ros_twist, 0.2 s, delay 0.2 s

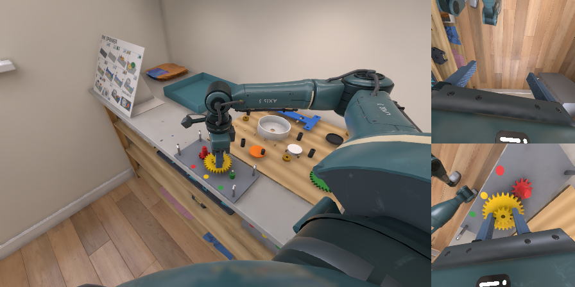R 406 -282 50, 0 0 -100, 88 -48 0, 39. L 290 269 150, 0 0 -100, 0 100 0, 110. Base. Head -36 42. Camera 97 -49 458, 60 -44 -67, -59 -81 0

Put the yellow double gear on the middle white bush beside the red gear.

right_twist: {linear: {x: 0.000, y: 0.000, z: -0.022}, angular: {x: 0.00, y: 0.00, z: 0.00}}
right_gripper: {position: 0.027}
left_twist: {linear: {x: 0.000, y: 0.000, z: 0.000}, angular: {x: 0.00, y: 0.00, z: 0.00}}
left_gripper: {position: 0.110}
cmd_vel: {linear: {x: 0.000, y: 0.000}, angular: {z: 0.00}}
head: {pan: 0.00, tilt: 0.00}
